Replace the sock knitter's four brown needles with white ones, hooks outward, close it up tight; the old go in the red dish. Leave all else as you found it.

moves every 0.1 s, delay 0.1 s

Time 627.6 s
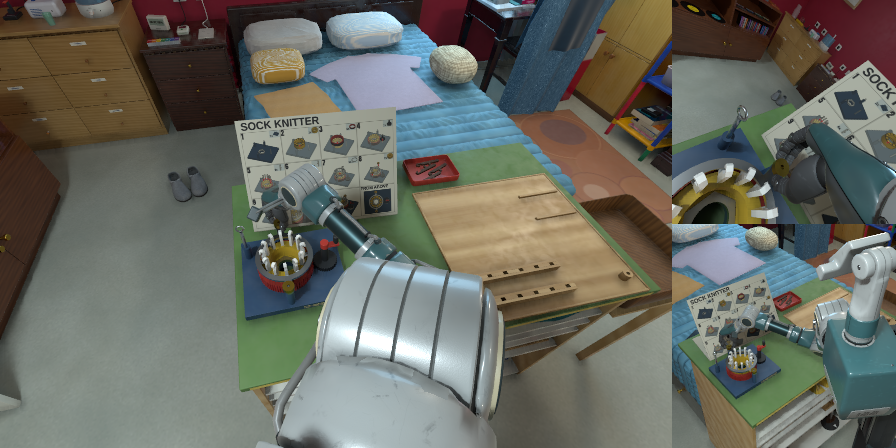C550 R465662385500600500434500575020t515530625i524566625m506564625r489543556l478542551e540624311 E430550

R501500499500446500500t500498500i500502500m500502500e513468536
R500499498500443501500t500497500i500501500m500503500
R499499497500442501500t500497500i500502499m500504500
R499498498500442501500t500497500
R499498499500442501500
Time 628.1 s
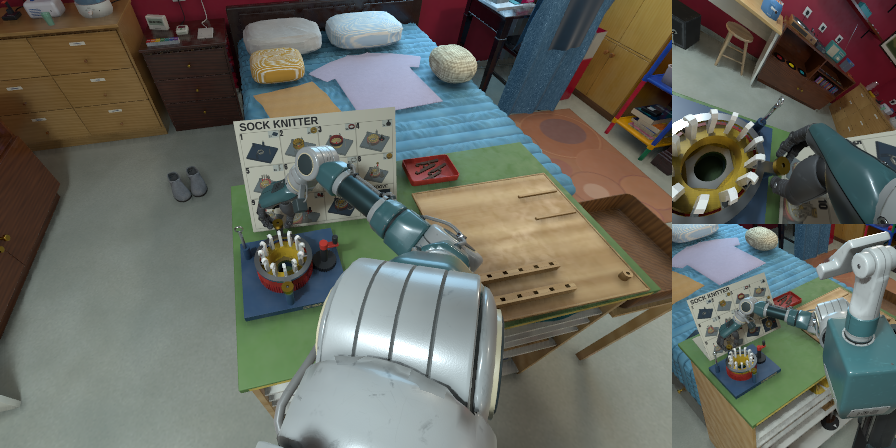C551 R465663385501600500400501504026t515527625i524569625m506568625r489543556l478542551e541612325 E430550

R499497499500443501500t500498500i500499500r500500501l500500501
R500497499500443501500i500498501r500499504l501498503
R500497499500447501500i500499501r501497505l500499503
R500496499500465501500r500498506l501498505
R501497498500485500500
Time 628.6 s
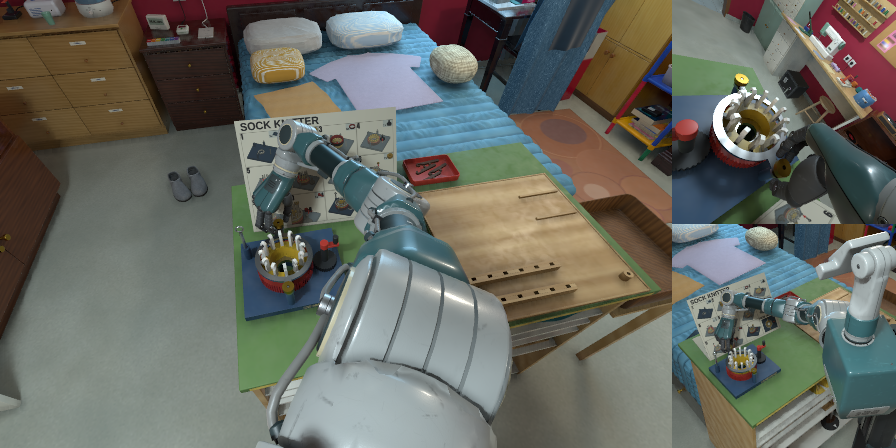C551 R465663385500600500440500420030t515524625i524569625m506570625r490541559l478540553e520601340 E430550

Rr500500502l500500503
Rm500500501r500500502l500500502
Rr500500502
R500498498t500506500i500495500m500496501r500500503l501499502
Rm500495500
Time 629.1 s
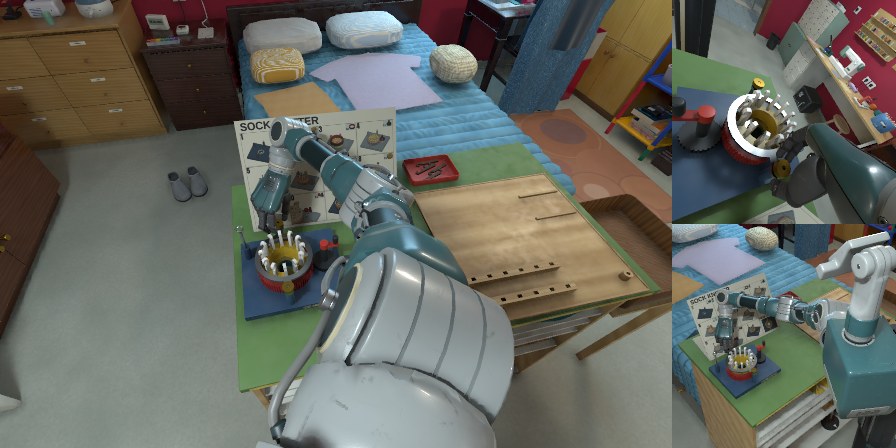C551 R465662385500600500451500413030t515524625i524569625m506570625r490540564l478540558e516599341 E430550

R501497498t500506500i500494500m500494500
Ri500494500m500494500
Rt500500499i500494500m500499500
Rt500504499i499498500m500497499
R501499498500511500500t501512497i499496498m500495497r500500498l500501499
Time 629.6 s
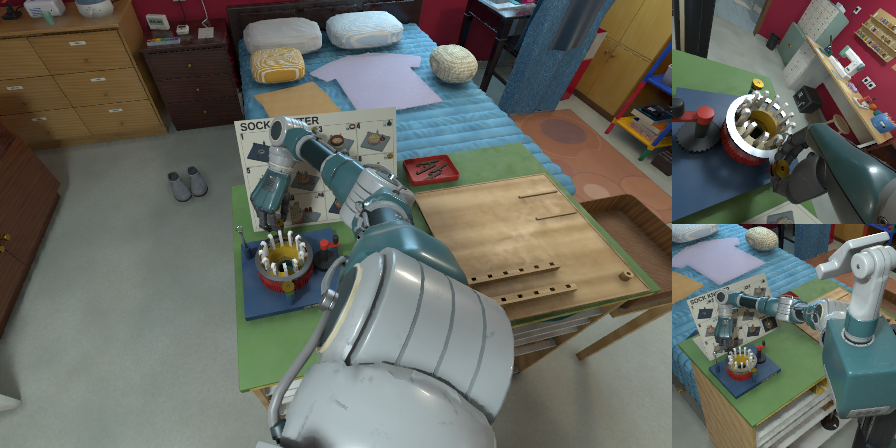C551 R465662385500600500451500413020t515528625i525562626m506565626r490540566l479539559e516599341 E430550

R501499498500532500500t501518495i498494497m500492496r500500497l501500497
R501499498500549500500t501514496i499495498m500494497e545519480
R501499498500556501500r500500497l501500497
R500499499500557501500t502513496i499494498m500492497r500500497
R500498499500557501500t502515496i499493498l500500498
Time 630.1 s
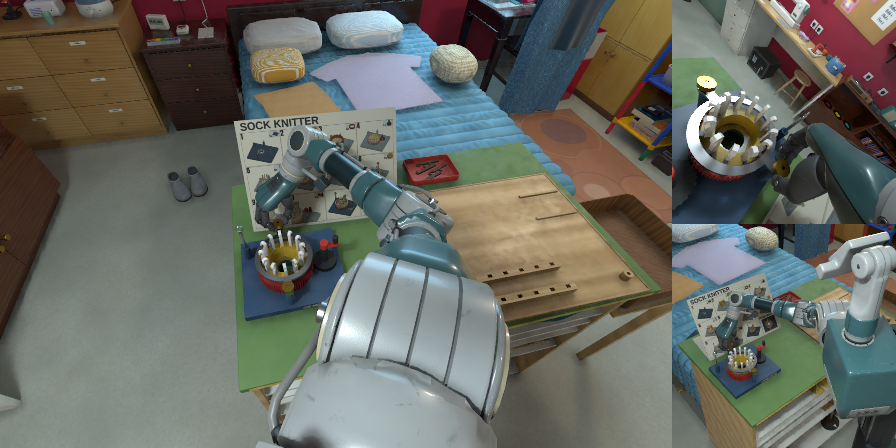C551 R464662385501600500404501470018t515531624i524563625m506565625r490540562l479539556e536607331 E430550

R500498499500557500500t502516495i498492497m500490496r500500497l500500498e528520467
R500499499500556500500t502517495i498491497l500501498
R499499499500556501500r500501497l500501498e505526467
R499499499500557501500l500501498
R500498500500546501500
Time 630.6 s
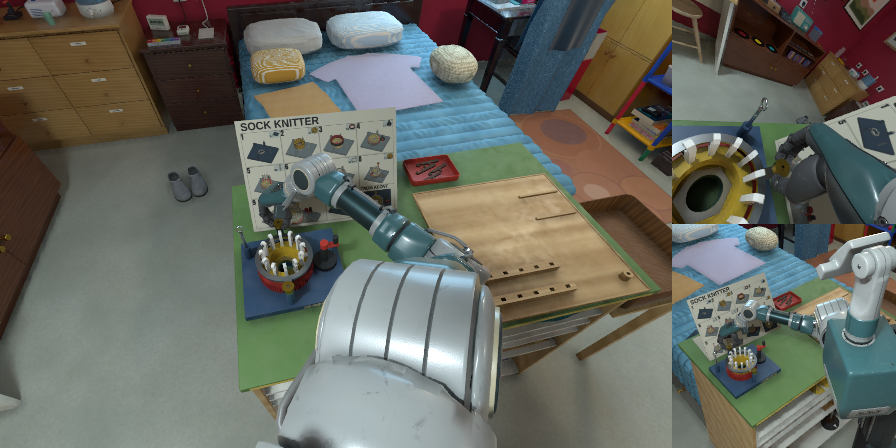C550 R464662385500600500422500562018t515531624i524562625m507565625r490540558l479540553e543619315 E430550

R500498500501525500500
Rr500501499l500501499
hold
hold
Ri499492498m499491497r499501499
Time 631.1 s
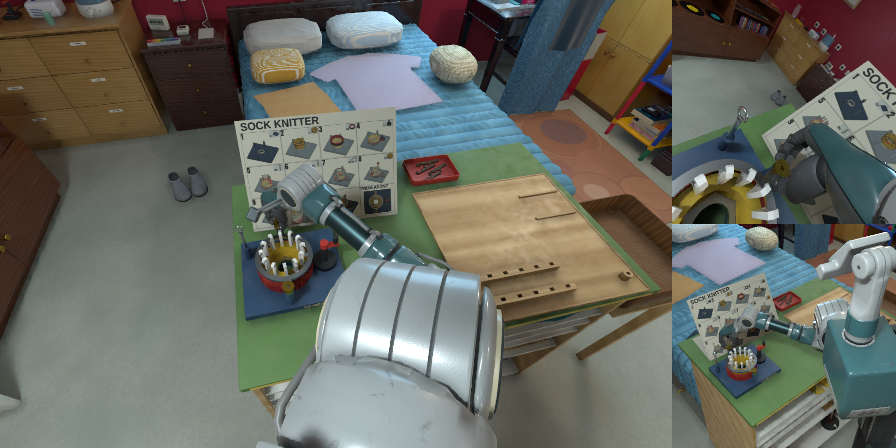C550 R464662385500600500438500578018t516530624i524562625m506564625r490542556l478541551e540623311 E430550

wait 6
Rt500515496i498494498m500493497r500501500
R501499500500495500500t500506498i499497499m500497499
R501499499500477499500t500499500i500501500m500501500r500499500
R501499499500457499500t500499500r500499500e517471529
R501499499500446499500t500499500i500502500m500502500
R501499499500443500500t499498500i500502500m500503500e497470536
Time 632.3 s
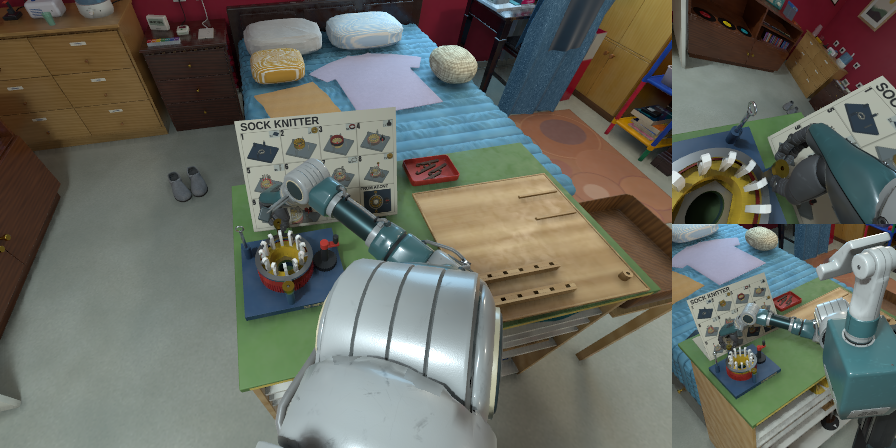C550 R464662385501600500413501550022t517528625i525564626m506565626r490542556l478541551e545614320 E430550

R501499499500443500500t499496500i500504500m500505500
R500499498499442501500i500505500r500500502l501498503
R501499498499442501500i499504500m500502500r500499506l501498506
R501499498500443501500t499499500i499502500r500499505l500499504
R501498498500443500500l500500502
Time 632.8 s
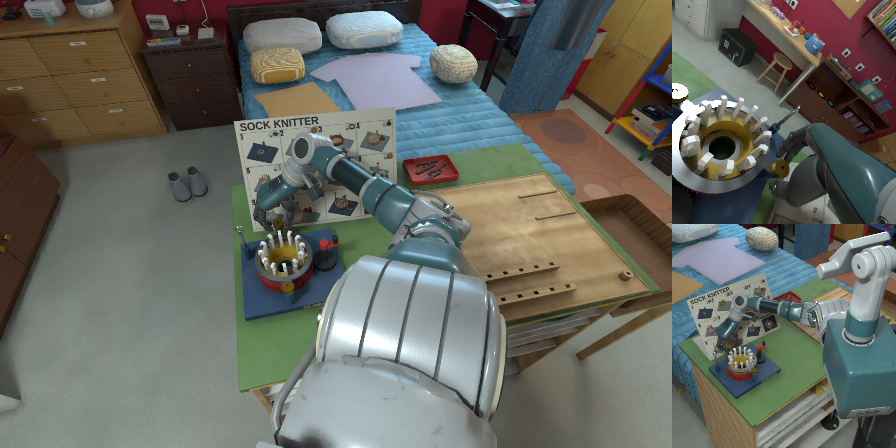C551 R464662385500600500410501456031t516524625i524570626m506570626r490541560l479539555e531603336 E430550

R501497498500446500500r500500502l500500502
R502496499499464500500r500500502
Ri500499500
Rr500500502l500500502
Rr500500502
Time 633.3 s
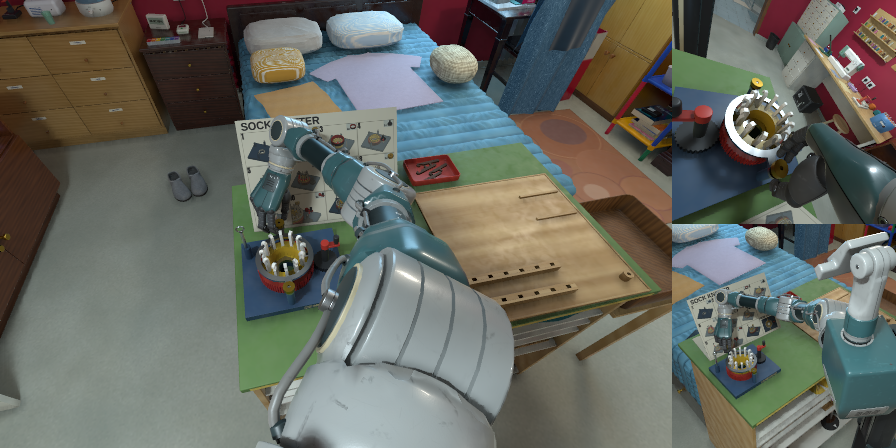C551 R465662385500600500451500413031t515524625i524570626m506570626r490541563l478539558e517598342 E430550

R501499498r500500502
Rl501500501
hold
R500500498
hold
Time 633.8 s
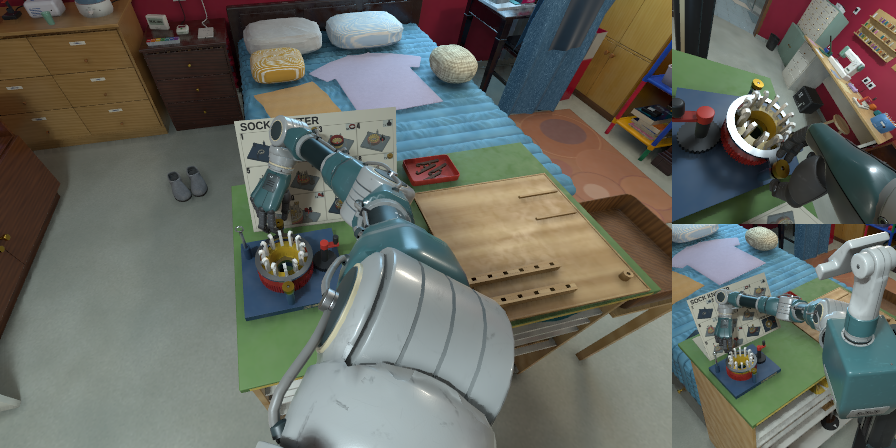C551 R465662385500600500451500413031t515524625i524569626m506570626r490541566l479539560e516598342 E430550

hold
hold
Rt500504500i500496500m500496500
Rt500507500i500493500m500494500
Rm500494500
Rt500501499i500493499m500494499
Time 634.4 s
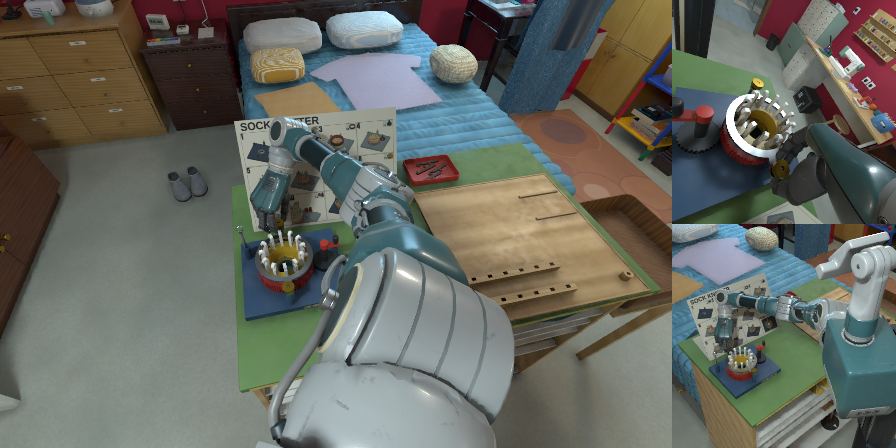C551 R465662385500600500451500413022t515528625i524564626m506565626r490541566l479539560e516598342 E430550

Rt500500499i500498499
Rt501509498i499495499l500500499
Rt501517496i499493498m500495498r500500497l500500497
Rt502522494i499491497m500493497
R501499498500503500500t502520494m499492496r500500497
R501499497500521500500i498490497r500500497l501501498
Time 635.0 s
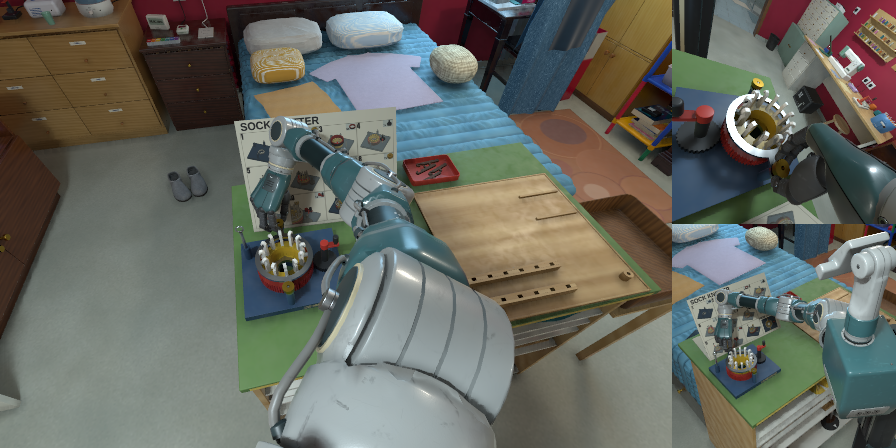C551 R465662385500600500451500413019t515529624i524562626m507563626r490540563l479539557e517599342 E430550

R501499497501542500500l501501498
R501498497500554501500m500492497r500500497l501501498
R500498498500556501500r500501497l500500498e548518473
R500498499500557501500
R500498499500557500500r500501497l500500498
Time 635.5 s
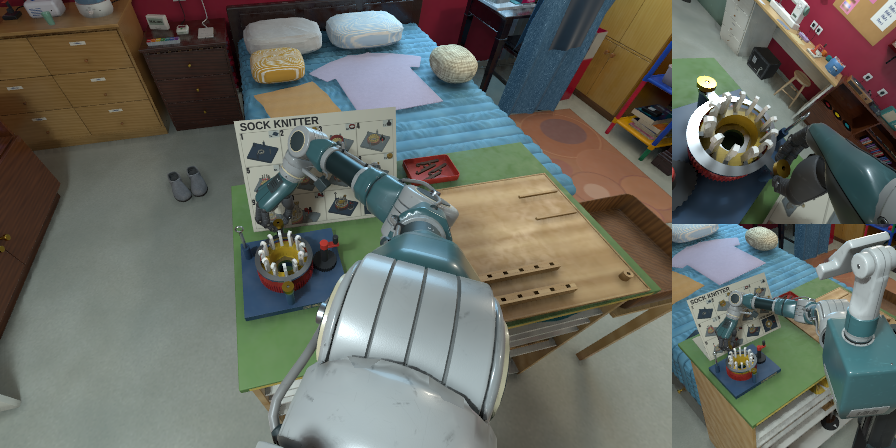C551 R464662384501600500405500470018t514529624i524562626m506564625r490541559l479540554e539606331 E430550

R500498499500555500500e527516471
R500499499500553501500
R500499499501552501500m500490496r500501499l500501499e503526471
R500498499500552500500
R500498499500539500500
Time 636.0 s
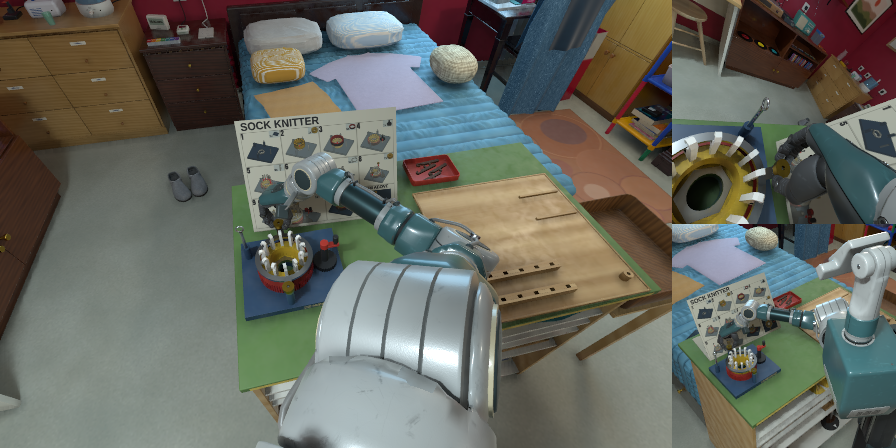C551 R464662385500600500419500559018t514530624i524562626m507564626r490542557l478541552e546617316 E430550

R500498499501520500500
hold
hold
R500498499500500499500t504513497i499492498m499492497r499501499l500501499
hold
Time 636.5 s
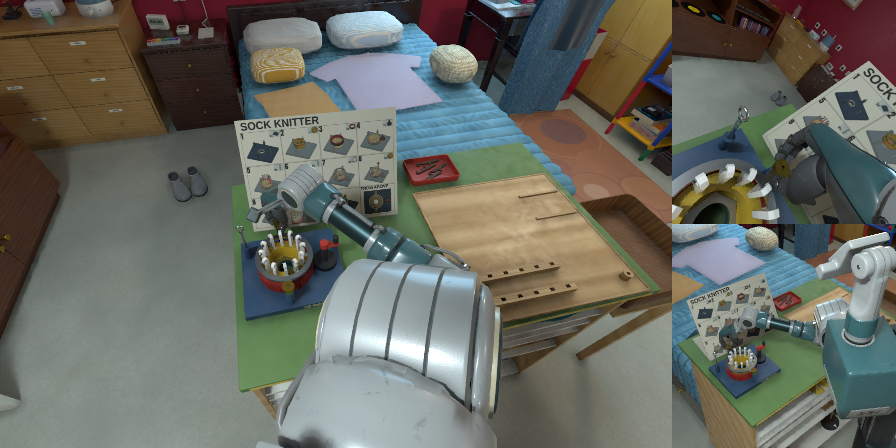C551 R464662385500600500437499578018t514530624i524562626m507564626r490542557l478541552e544620313 E430550

R501498499
Ri498493497m499493497
hold
hold
hold
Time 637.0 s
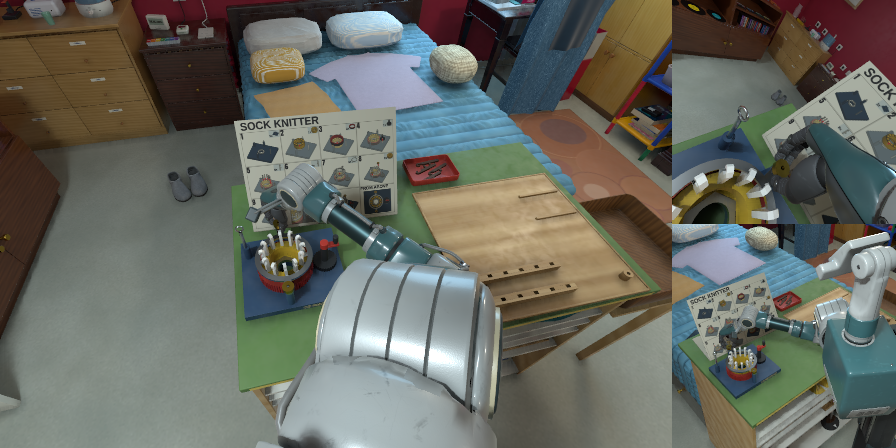C551 R464662385500600500437500578019t516530625i524563626m506564626r489543556l478542551e543620313 E430550

Rt501509498i499495499m500496499
R501498499500496500500t500502500i500499500m500499500
R501499499500479500500t500499500i500501500m500501500
R501499499500460500500t500499500i500501500m500501500e515470526
R501499499500450500500t500498500i500502500m500502500
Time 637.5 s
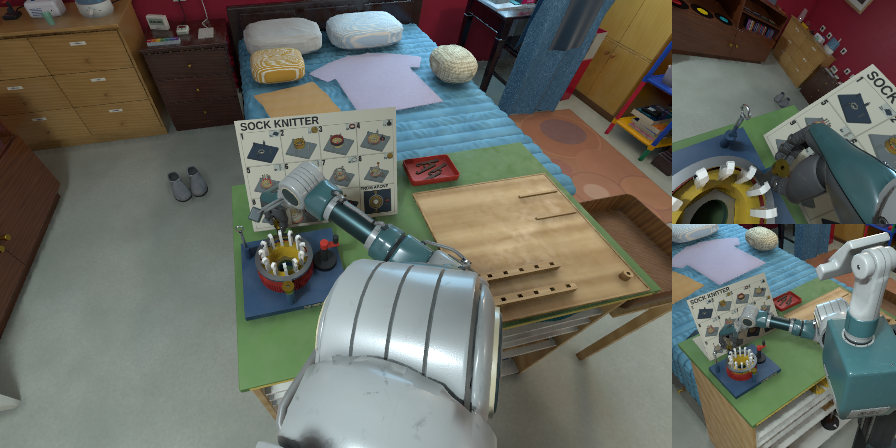C550 R464662385501600500429500571021t516528625i524564626m506564626r489543556l478542551e545618316 E430550

R501499498500448501500t500498500i500502500m500503500e497472531
R501500498500447501500t500495499i500505499m500506499r500499502l500499501
R500499498500445501500t499497499r501497503l501498505
R500499499500443500500i500502500m501502500r500499505l500498503
R500499498500443500500r500499503l501498505
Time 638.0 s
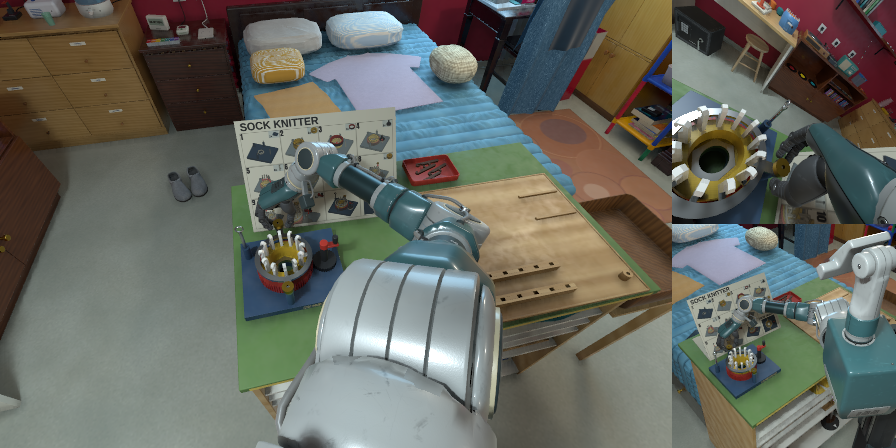C551 R464662385500600501402501480031t516524624i524570625m506571625r490541558l478541553e538603334 E430550

R500499498500443500500i500499500r500501505l500500503
R501498498500444500500m500499500r500499505
R501497498499459500500r500499505l501500502
R501497497499480500500
hold
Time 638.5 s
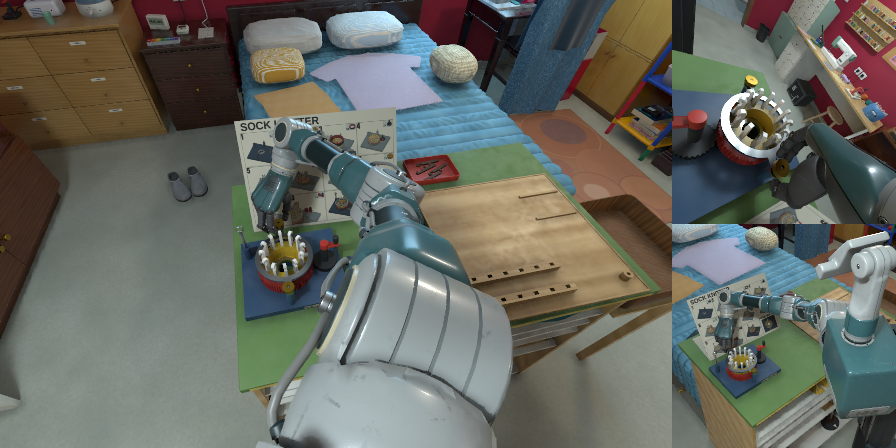C551 R465662385499600500450500414030t515524624i524569625m506570626r490540565l478540558e518598342 E430550

Rl500500501
hold
hold
Ri500499500m500498500l500499501
Rt500504500i500495500m500494500
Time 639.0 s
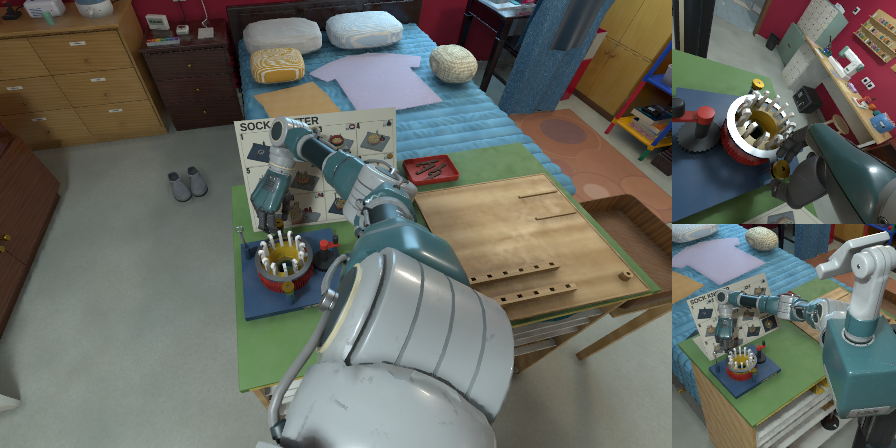C551 R465662385500600500451500413030t515524624i524569625m506570626r490540566l478540559e517598342 E430550

R501499498
Ri500495500m500494500
Rt500504500i500495500m500499499
Rt500499500i500495500
Rt500499500i500499500m500498499
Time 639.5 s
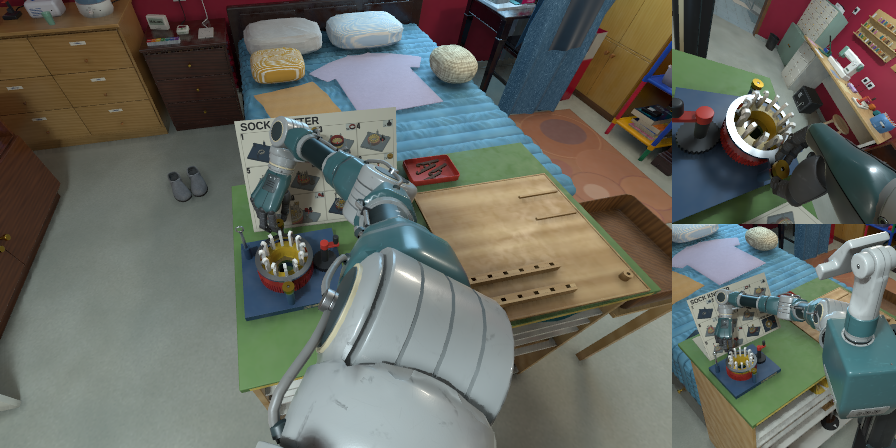C551 R465662385500600500451500413022t515527624i524563626m506565625r490540566l478539560e517598342 E430550

R501500498500515500500t500506499i499497499m500494499r500500499l501500499
R501500499500536500500t501511498i498495498m500493498r500500497l501501497
R502499499500551500500t501509498i499496498
R501499498500556500500t502509498i499495498r500500497
R501499498500557500500t502510498i499493498m499493498r500500497l501500498e548514473
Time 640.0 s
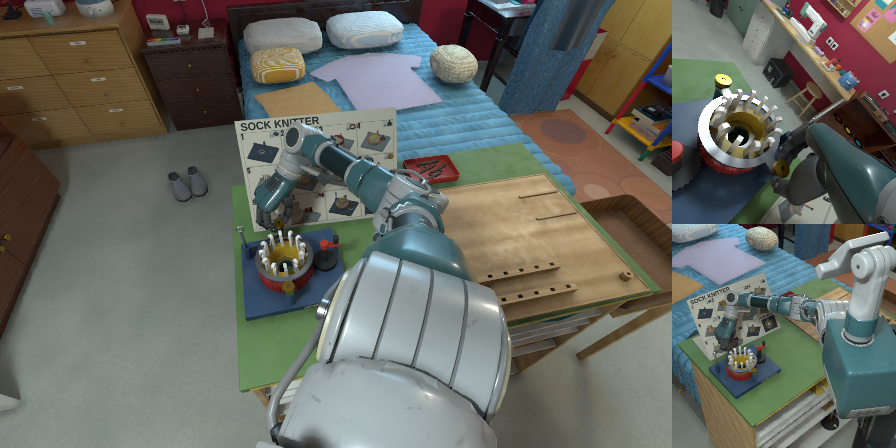C551 R464662385501600500411501455020t514529624i524563625m507563625r490540563l479540557e535601336 E430550

R501499499500558500500t502511497m499492497l501501498
R501499498500556501500t503513497i498492498r500500497l500500498e528523466
R500499498500554501500t503514496i498490497m500491496r500500497l500500498e516528466
R500499499500553501500l500500498
R500499499500553500500t503514496r500501497l500501498e493532469
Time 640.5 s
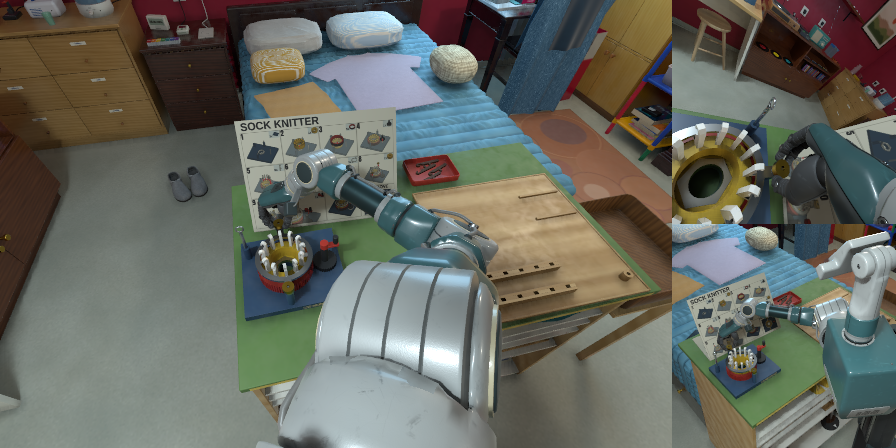C551 R464662385500600499408500538019t514529624i524563626m506563625r490540560l479540554e547609324 E430550

R501498499501545500500l500501498
R500498498501526500500
hold
Rr500501499l500501499
R501498499
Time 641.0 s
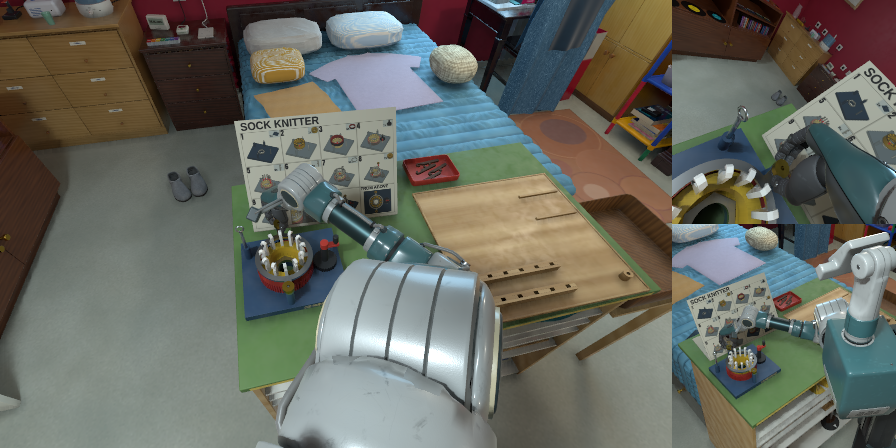C551 R464662385500600500437500578019t515529624i524563626m506563625r490541557l478541552e544620314 E430550

hold
Rt502514496r499502499
hold
hold
R501498498500501500500
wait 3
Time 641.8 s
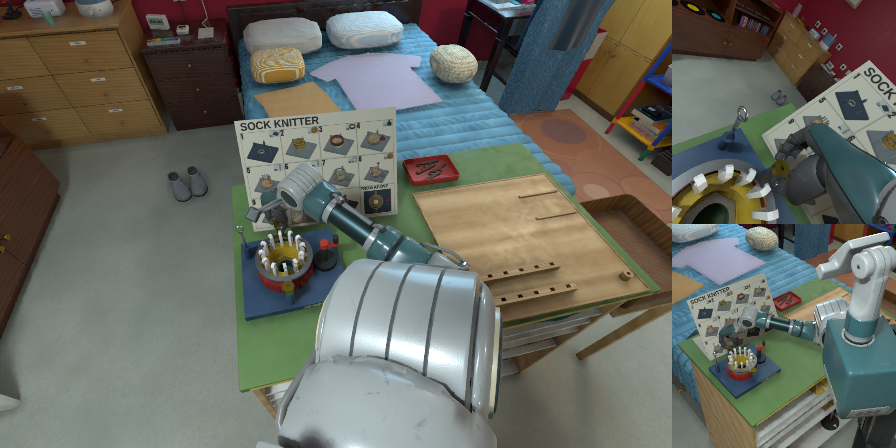C551 R464662385500600500437500578019t515529624i524563626m506563625r489543556l478542551e544620314 E430550

Rt501514496i499491497
R501499499500499500500t501507499i499496499m500496499
R501499498500496500500t500499500i499500500m500501500
R501499498500479500500i500501500
R501499498500460500500t500498500i500502500m500502500
R501499499500450500500t500498500i500502500m500502500e510465533
R501499499500448500500t500496500i500503500m500503500
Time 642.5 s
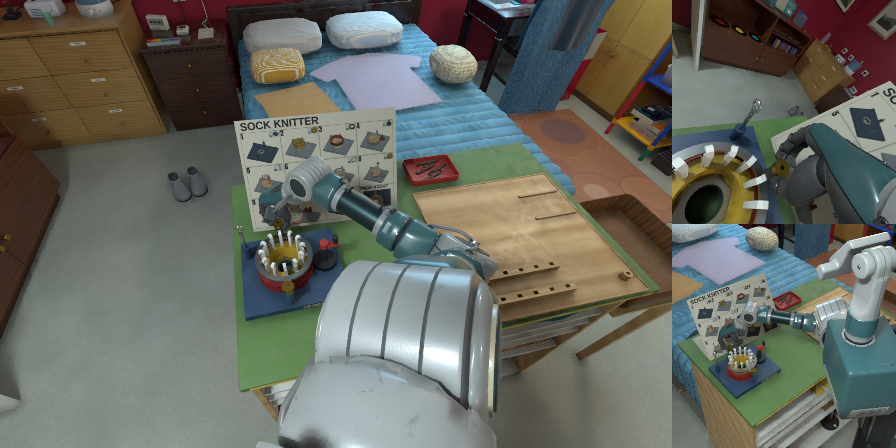C551 R464662385501600500410501543024t515527624i524567626m506565626r489543556l478542551e548610322 E430550

R500499498500447500500t500497500i500503500m500504500
R500499499500445501500m500503499
R500499499500444501500r500499504l501498502
R500499499500443501500l500499503
R500499498500443500500i500500499r500498507l501498506
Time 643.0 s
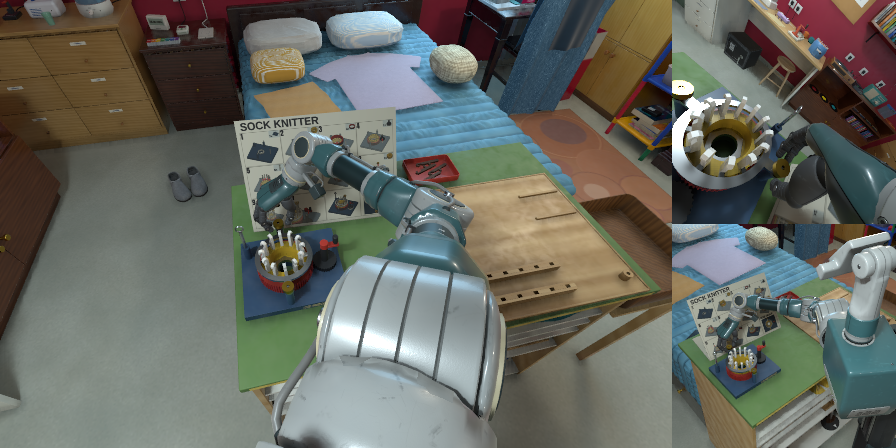C551 R464662385500600501408500461030t515524624i524569626m506569625r490542558l478541552e539603334 E430550

R501499498500444500500r500500504l500500504
R501497498500459500500r500501503
R501497498500480500500r500500502l500500502
R502498497500495499500r500500502
hold
